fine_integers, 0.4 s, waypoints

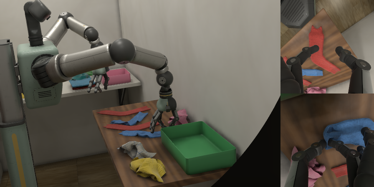R 572 -275 31, -1 0 -100, -98 22 1, 0, tips 0 -10 144, 23 78 145, 0 7 145, -23 78 145. L 382 236 133, 0 -1 -100, 72 69 0, 36, tips 0 28 145, 23 -102 129, 0 -26 147, -23 -103 129. Base. Camera -3 -1859 686, 27 92 -27, 95 -30 -9
57230,-27527,3091,19619,-24490,-119,3,0,-1034,14400,2303,7766,14503,0,739,14517,-2303,7766,14510,38237,23614,13317,12272,28864,-73,3590,0,2770,14509,2303,-10239,12891,0,-2590,14667,-2303,-10283,12902,0,0,0

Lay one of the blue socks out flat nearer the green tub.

57222,-27663,3173,21088,-23272,-73,0,0,-439,14128,2303,7806,14486,0,-241,14097,-2303,7925,14478,38196,23698,13263,12285,28903,-71,3578,0,2636,14433,2303,-10207,12963,0,-2627,14675,-2303,-10152,13049,8,9,0
